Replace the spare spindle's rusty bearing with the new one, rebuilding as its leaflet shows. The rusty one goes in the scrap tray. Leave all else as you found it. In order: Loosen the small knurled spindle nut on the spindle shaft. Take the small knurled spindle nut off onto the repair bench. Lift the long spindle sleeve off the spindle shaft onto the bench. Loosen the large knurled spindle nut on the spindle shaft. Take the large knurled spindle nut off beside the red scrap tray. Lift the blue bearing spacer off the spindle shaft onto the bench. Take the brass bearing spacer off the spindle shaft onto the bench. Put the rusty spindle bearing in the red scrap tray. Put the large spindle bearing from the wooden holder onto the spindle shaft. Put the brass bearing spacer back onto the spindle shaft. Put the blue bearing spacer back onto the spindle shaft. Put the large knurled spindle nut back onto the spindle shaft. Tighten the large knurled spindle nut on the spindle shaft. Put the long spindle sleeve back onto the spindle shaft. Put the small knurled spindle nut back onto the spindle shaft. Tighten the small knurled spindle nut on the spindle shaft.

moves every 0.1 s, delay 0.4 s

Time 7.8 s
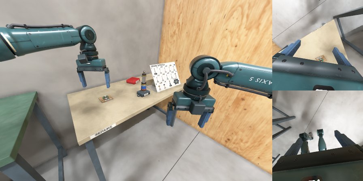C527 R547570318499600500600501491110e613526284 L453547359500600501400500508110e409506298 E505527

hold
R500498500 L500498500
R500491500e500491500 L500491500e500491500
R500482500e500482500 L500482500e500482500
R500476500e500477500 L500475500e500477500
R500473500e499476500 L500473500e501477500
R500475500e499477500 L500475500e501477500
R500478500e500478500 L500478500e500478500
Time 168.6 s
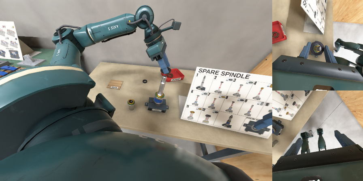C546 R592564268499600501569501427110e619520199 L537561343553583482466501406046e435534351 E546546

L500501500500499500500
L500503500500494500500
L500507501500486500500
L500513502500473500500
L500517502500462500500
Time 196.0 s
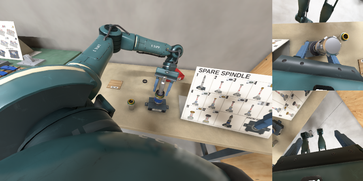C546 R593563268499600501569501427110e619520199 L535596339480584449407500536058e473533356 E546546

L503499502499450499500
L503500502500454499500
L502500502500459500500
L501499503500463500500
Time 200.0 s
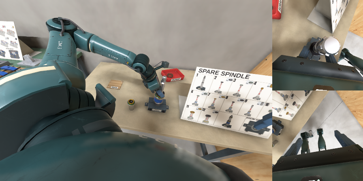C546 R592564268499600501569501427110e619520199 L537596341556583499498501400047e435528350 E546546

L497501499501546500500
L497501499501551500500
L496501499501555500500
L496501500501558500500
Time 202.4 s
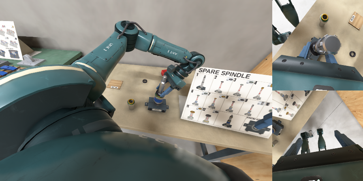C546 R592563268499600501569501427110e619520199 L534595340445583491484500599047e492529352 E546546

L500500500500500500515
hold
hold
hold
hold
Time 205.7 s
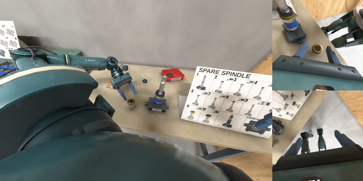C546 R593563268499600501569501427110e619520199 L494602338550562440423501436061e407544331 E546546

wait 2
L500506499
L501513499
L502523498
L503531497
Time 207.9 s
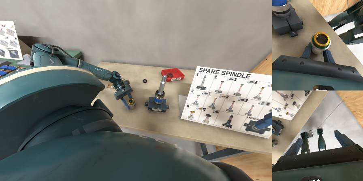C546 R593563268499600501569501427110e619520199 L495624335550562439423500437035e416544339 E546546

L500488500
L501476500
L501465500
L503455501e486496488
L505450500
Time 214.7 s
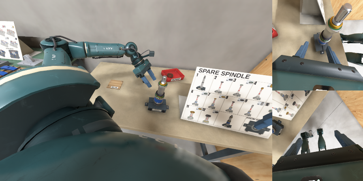C546 R593564268499600501569501427110e619520199 L525590357558576471454501411061e424540346 E546546

L500489538501476512500
L500499538500475512500e524488512
L500509538499475512500
L500518536498476512500
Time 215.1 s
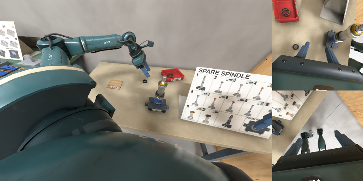C546 R593564268499600501569501427110e619520199 L521584373551586494488500401055e423539345 E546546

L500527533496476511500
L499533527495476511500
L499537521495476510500
L499540515494476510500
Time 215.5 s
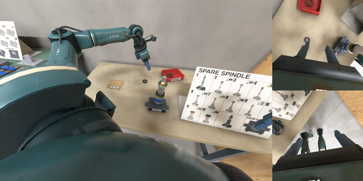C546 R593563268500600501569501427110e619520199 L522584389535593509524501403055e433535350 E546546

L499541512494476509500
L499542508493476509500
L499540505493478507500
L499530503494484505500
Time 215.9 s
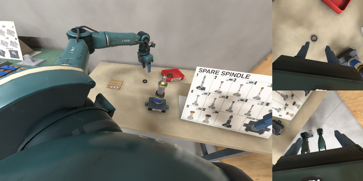C546 R592563268500600501569501427110e619520199 L521598399516598511556500417055e446535355 E546546

L499518501496490503500
L500508500
L500504500500498500500
L500502501500499500500
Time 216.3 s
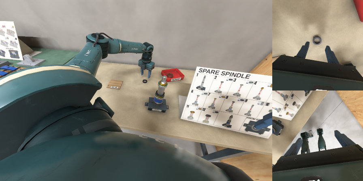C546 R592564268500600501569501427110e619520199 L521615402502600503580500440055e460540357 E546546

hold
hold
hold
hold
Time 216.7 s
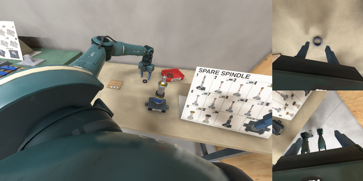C546 R592563268499600501569501427110e619520199 L521619403500600501584500445055e464543357 E546546

L500504500
L500509500
L500515500
L500519500
L500517499
L500512500
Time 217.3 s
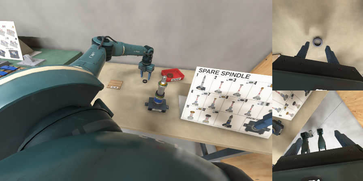C546 R593563268499600501569501427110e619520199 L521619403500600501584500445055e464543357 E546546

hold
L501502500
hold
L500500500500500500460
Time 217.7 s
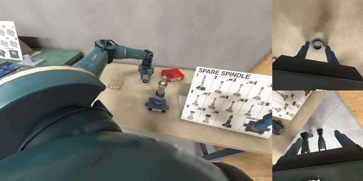C546 R592564268499600501569501427110e619520199 L521626403500600500584500445055e466546357 E546546

L499500500500500500460
L499500500500500500460
L500500500500500500460
L500500500500500500490
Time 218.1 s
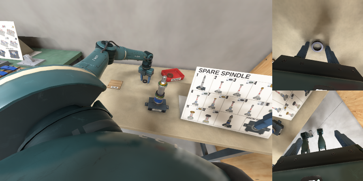C546 R593563268499600501569501427110e619520199 L521628403500600500584500445055e467547357 E546546

L500500500500500500490
L500500500500500500490
hold
hold
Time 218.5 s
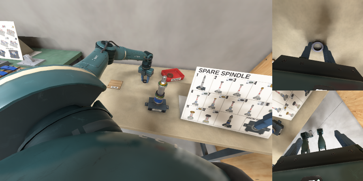C546 R593563268499600501569501427110e619520199 L521628403500600501584500445038e466547357 E546546

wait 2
L500493500500498500500e499492500
L501483499500496500500
L501468499500493500500
L500458497500490500500
L501451494500487500500
L502449491499486500500
L503449488499486500500
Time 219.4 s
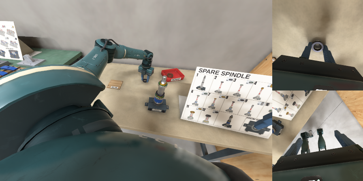C546 R592564268499600501569501427110e619520199 L521625402500600501585500448038e466545357 E546546

L504450484500485500500
L504453480500485501500
L505455475499484501500
L507458470499484500500e494481496
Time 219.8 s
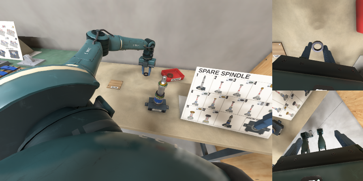C546 R593564268499600501569501427110e619520199 L521605400500600501593500463038e461536357 E546546

L509460466500483500500e494481495
L509466462500483500500e496484496
L510470459499484500500
L511476456499484500500
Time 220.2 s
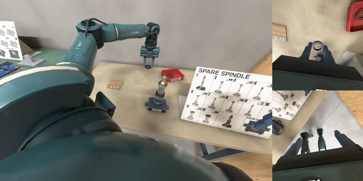C546 R593564268499600501569501427110e619520199 L523585392500600501599501485038e457528356 E546546

L512480453499485500500
L512484451500485500500
L512488451500486500500
L512493451499487500500e510487497
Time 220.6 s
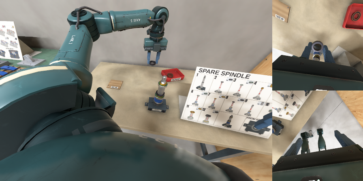C546 R593563268499600501569501427110e619520199 L527570376500600501600500509038e455521354 E546546

L511496455499488500500
L509498465499491500500
L506499477499495500500
L503499489
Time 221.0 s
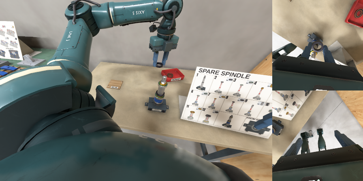C546 R593564268499600501569501427110e619520199 L531563356500600502595500530038e457517353 E546546

L501500496500499500500
L500500500
hold
L500500501
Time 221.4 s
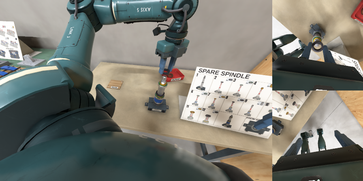C546 R592564268499600501569501427110e619520199 L535562341500600501591500542038e461513352 E546546

L500505501500499499500
L500511501500496499500
L500517500500489500500
L500521500500482500500
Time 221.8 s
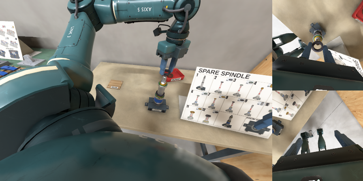C546 R592564268499600501569501427110e619520199 L535562340500600501590500543038e461513352 E546546

L500522500500481500500
L500518500500485500500
L500513500500491500500
L500508500
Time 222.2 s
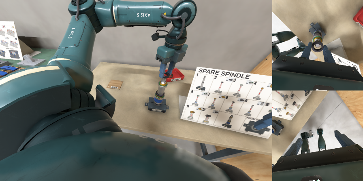C546 R593564268499600501569501427110e619520199 L535567340500600501585499553038e461514352 E546546

L500504500
hold
hold
L500502500500511500500
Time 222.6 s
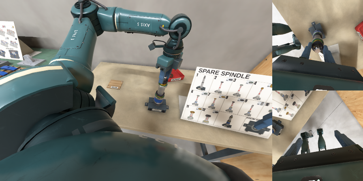C546 R593564268499600501569501427110e619520199 L535574340500600501574499568038e461517353 E546546

L500502500500525500500e500501500
L500502500500541500500
L500502500500552500500
L500502500500557500500
L500502500500560500500e500504501
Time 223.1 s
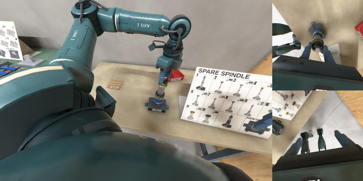C546 R593564268499600501569501427110e619520199 L535574341500600501577499564038e461517353 E546546

L500502500500560500500
L500501500500560500500
L500501500500559500500
L500501500500560500500e501504501
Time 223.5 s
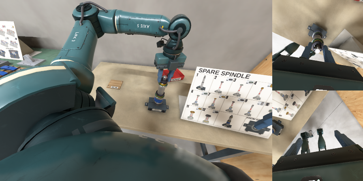C546 R593563268499600501569501427110e619520199 L535574341500600501600500501038e461519354 E546546

L500501500501560501500
L500501500501560501500
L500501500500559500500
L500501500500559500500e500504501
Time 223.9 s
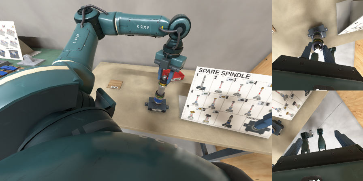C546 R593563268499600501569501427110e619520199 L535574340500600500567500426038e461521355 E546546

L500501500500559500500
L500500500500559500500
L500500500500559500500
L500500500500558500500e501501500
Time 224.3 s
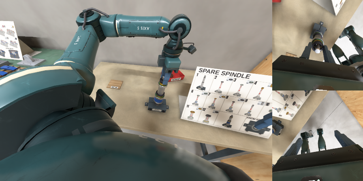C546 R593563268499600501569501427110e619520199 L535574340500600501487501401038e461523355 E546546

L500500500500559500500
L500500500501559500500
L500500500501559500500
L500500501500558500500
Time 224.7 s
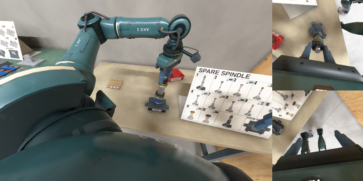C546 R592563268499600501569501427110e619520199 L535574340500600500417501444038e462525356 E546546

L500500501500558501500e500503501
L500500501501557501500
L500500500501546500500
L500499500500533500500
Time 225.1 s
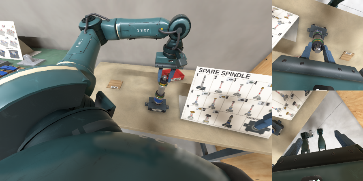C546 R592563268499600501569501427110e619520199 L535574340500600501403500525038e462527356 E546546

L500499500500518500500
hold
hold
L500500500500500500512
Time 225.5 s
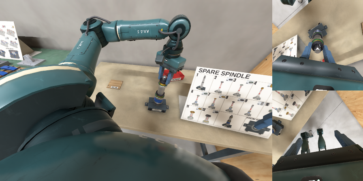C546 R593563268499600501569501427110e619520199 L535574340500600501449500586038e462529356 E546546

L500500500500498500500
L500500500500488500500e500495499
L500500500500476500500
L500499500500461500500
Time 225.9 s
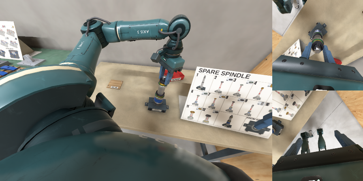C546 R592563268499600501569501427110e619520199 L535574340500600500463500593038e462529356 E546546

L499500500500449500500
L499500500500443500500
L500500500500442500500e499494499
L500500500500442500500
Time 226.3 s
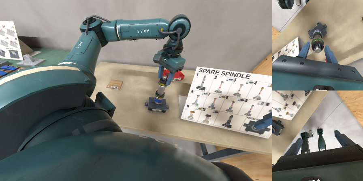C546 R593563268499600501569501427110e619520199 L535574340500600501448500585050e462528356 E546546

L500500500500441500500
L500500500500442500500
L501500500500442499500e499495499
L500500500500442499500
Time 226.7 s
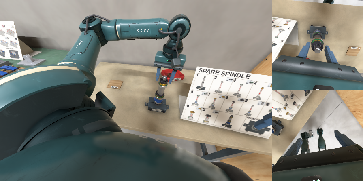C546 R593563268499600501569501427110e619520199 L535574340500600501403500524050e462526356 E546546

L500500500500442500500
L500500500500442500500e499495499
L500500500500442500500
L500500500500441499500
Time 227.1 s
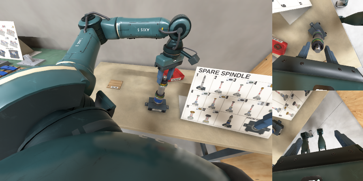C546 R592564268499600501569501427110e619520199 L535574340500600501418500442050e462525355 E546546

L500500500500441500500e500493498
L500500500500442500500
L500499500500441500500
L500500500500442500500
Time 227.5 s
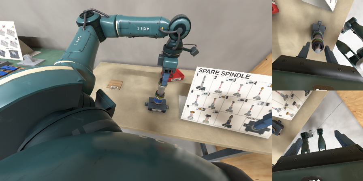C546 R592564268499600501569501427110e619520199 L535574341500600501488501401050e461523355 E546546

L500500500500441500500e499492498
L500500500500442500500
L500500500500442500500
L500500500500442500500
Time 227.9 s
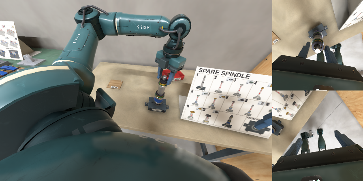C546 R593563268499600501569501427110e619520199 L535574341500600501567500426050e461521355 E546546

L500500500500444500500
L500500500500454500500
L500500500500467500460e500494498
L500500500500483500460
